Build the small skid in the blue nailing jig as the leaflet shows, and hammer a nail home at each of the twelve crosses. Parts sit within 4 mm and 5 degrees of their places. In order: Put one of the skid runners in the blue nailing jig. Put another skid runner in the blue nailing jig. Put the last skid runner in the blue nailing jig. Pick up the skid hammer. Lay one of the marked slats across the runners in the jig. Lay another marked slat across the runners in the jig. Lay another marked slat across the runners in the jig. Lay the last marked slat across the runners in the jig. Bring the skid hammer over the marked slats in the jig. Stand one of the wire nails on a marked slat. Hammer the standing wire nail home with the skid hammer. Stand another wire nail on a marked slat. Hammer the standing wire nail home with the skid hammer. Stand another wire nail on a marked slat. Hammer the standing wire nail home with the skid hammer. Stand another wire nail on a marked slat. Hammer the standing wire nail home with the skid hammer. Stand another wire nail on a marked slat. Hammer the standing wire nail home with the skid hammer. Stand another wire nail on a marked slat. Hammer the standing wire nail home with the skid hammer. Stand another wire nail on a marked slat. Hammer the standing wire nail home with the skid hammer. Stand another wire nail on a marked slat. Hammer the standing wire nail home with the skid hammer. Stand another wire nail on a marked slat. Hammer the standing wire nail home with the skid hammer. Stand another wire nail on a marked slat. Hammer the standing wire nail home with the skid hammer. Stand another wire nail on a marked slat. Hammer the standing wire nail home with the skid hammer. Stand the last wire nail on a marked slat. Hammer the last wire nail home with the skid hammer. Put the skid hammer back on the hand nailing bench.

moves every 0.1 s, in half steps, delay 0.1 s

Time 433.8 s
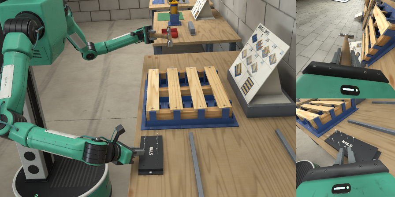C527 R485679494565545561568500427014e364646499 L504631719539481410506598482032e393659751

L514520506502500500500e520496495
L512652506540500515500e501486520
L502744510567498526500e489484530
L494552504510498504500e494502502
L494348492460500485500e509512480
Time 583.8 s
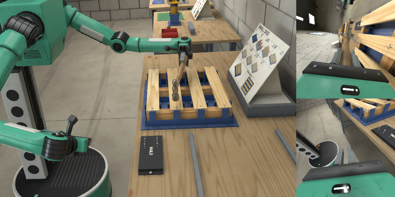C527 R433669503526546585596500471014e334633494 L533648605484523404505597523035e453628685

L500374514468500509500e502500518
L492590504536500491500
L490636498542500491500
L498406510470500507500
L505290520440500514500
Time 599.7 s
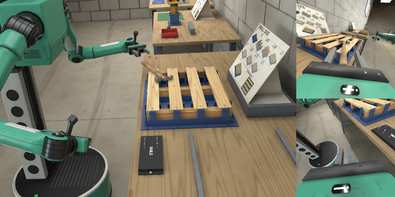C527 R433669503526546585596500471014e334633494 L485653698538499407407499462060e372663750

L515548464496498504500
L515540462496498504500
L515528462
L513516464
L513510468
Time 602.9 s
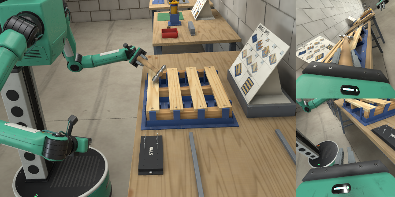C527 R433669503526546585596500471014e334633494 L486658678539498408440575473032e373671733

L484492494513500464500
L484492494515498464500
L482494494513498466500
L484496494513498468500
L484498496513500468500
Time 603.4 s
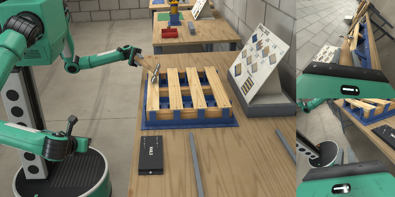C527 R433669503526546585596500471014e334633494 L482657676539498408469594485032e369673730

L484498496513500468500
L484500496511500470500
L486500496511500472500
L488496496509500478500
L492482498506500488500
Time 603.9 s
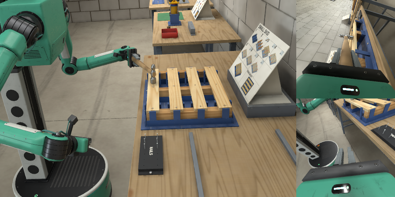C527 R433669503526546585596500471014e334633494 L478657675539498408497600497032e366674727

L496464500500500494500
L498456502
L498458502
L498472502
L498486502
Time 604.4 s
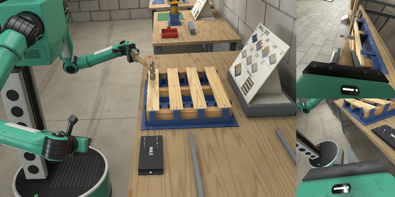C527 R433669503526546585596500471014e334633494 L478649674539500408500600500032e366673730

hold
L498494500
L498494500492500496500
hold
L498482502492500498500
L498458502
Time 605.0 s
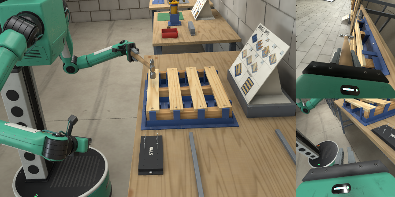C527 R433669503526546585596500471014e334633494 L478648674539499408501600499032e367673729

L510444488492504496500
L529444463492510496500
L546456441492516496500e593498479
L558476428494518496500e599498467
L560488426492516498500e597496453
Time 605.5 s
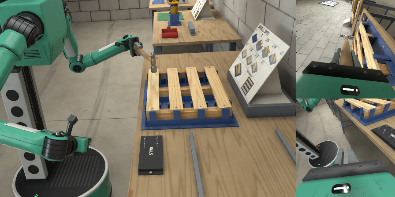C527 R433669503526546585596500471014e334633494 L484637667532498405501600498032e380672730

L560492426492516498500e593490447
L558492424492518498500e594484443
L560492424492518498500e592480441
L560492424492518498500e590474438
L560492426494516498500e588468436
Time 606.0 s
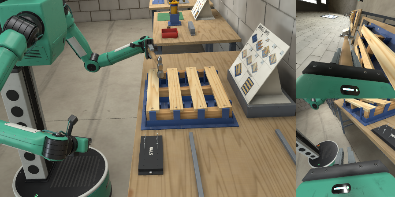C527 R433669503526546585596500471014e334633494 L501636646515497401500600497032e407668719

L560492424494516498500e586462434
L560492426492516498500e586454434
L560492426492518500500e586444430
L560492426492516500500e586434428
L558494426494516500500e584422428
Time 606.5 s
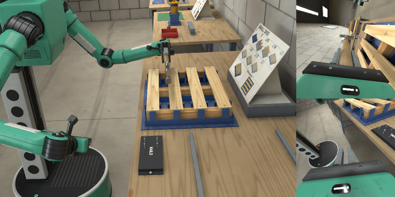C527 R433669503526546585596500471014e334633494 L518636625497496400500600496032e431655703

L554498432494514500500e580412426
L545506445494512500500e570410432
L525522467494506500500e543434453
L510528488494502500500e519460473
L500516498e506482486
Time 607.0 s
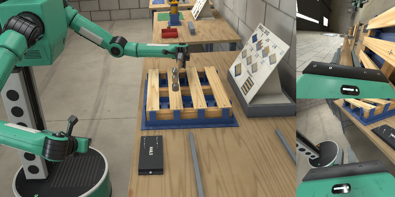C527 R433669503526546585596500471014e334633494 L531639609484495401500600495032e450634687

L496498502e504492492
Le502496494
L496494504494500502500
hold
L496492502494500502500
hold
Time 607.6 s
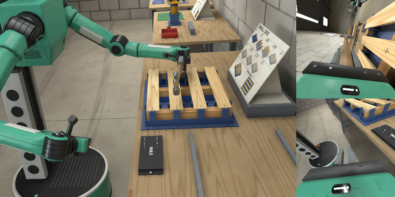C527 R433669503526546585596500471014e334633494 L532642609484495401499600495032e451633686

hold
hold
L496494504492500502500
L494492504
L494490504
hold
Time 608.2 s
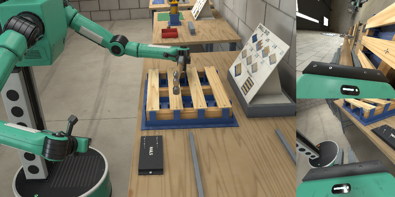C527 R433669503526546585596500471014e334633494 L532641609484494401498600495032e451633686

hold
hold
L494462500498500500500
L494432500500500500500
L494420500500502500500
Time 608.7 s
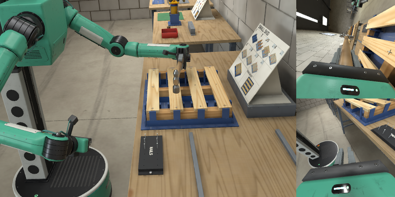C527 R433669503526546585596500471014e334633494 L531637609484497401499600498032e450634687

L494454496506502498500
L494610486546500491500
L494728486572498488500
L496552502512500500500
L498352514458500509500
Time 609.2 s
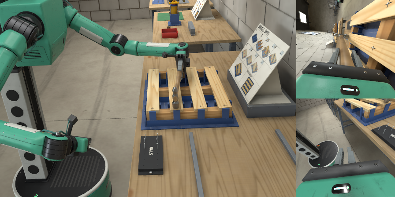C527 R433669503526546585596500471014e334633494 L530654606484524404504597523043e451632688

L500466504504500498500e508488512
L494656492558500488500e512480502
L496554506518500500500e504494504
L502346518456500509500e500500504
L500468508500500500500e504494504
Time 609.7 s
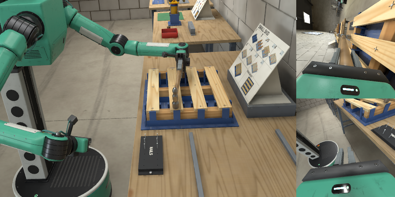C527 R433669503526546585596500471014e334633494 L531644606484515402502599515034e451632688

L492656494554500489500
L494554502514500500500
L502322516454500509500
L503314520458500507500
L496408512478502503500
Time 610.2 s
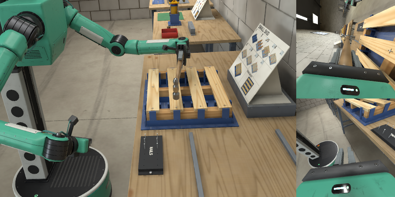C527 R434669503526546585596500471014e334633494 L531630607484506401500600506032e451633688

hold
hold
hold
hold
L496494504492500500500
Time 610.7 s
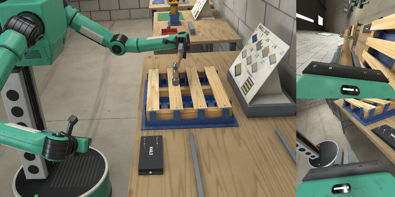C527 R433669503526546585596500471014e334633494 L531626608483503401499600503032e451632688

hold
hold
L496494500492500502500
hold
L496494502
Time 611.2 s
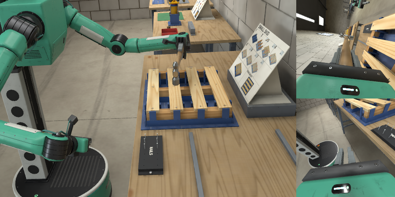C527 R433669503526546585596500471014e334633494 L531626608483502401499600502032e451632688

L496494504492500500500
L494494506
L492578498520500495500
L492728486566498488500e504496502
L494672492548500491500e504494502
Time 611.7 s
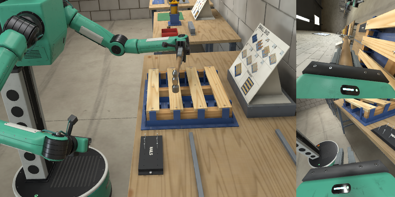C527 R433669503526546585596500471014e334633494 L530639607483516403502599516032e451633688

L500406512468500505500
L502374514468500507500
L498590500538500493500
L494634496544500493500
L500406510470500507500
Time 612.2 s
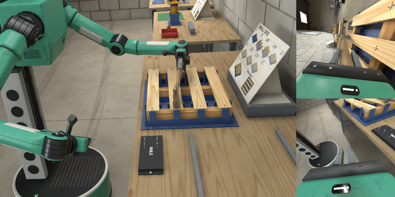C527 R433669503526546585596500471014e334633494 L530653606484527405505596526044e451632688

L502376512468500507500
L496592498538500491500
L494632496544500491500
L498404510470500507500e502496510
L502292518440500512500e504496512
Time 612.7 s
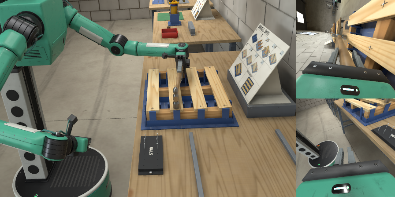C527 R433669503526546585596500471014e334633494 L530650606484523404504597522038e451633687

L499358520464500505500e504496504
L496452510486500502500e502496494
Le502496494
hold
hold
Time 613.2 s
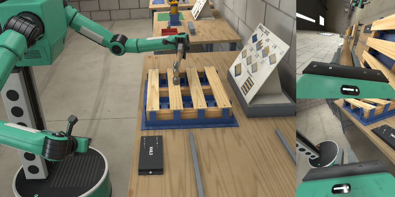C527 R433669503526546585596500471014e334633494 L531626608483501401499600502032e451633689

L496492504492500500500
L496490502
hold
hold
hold
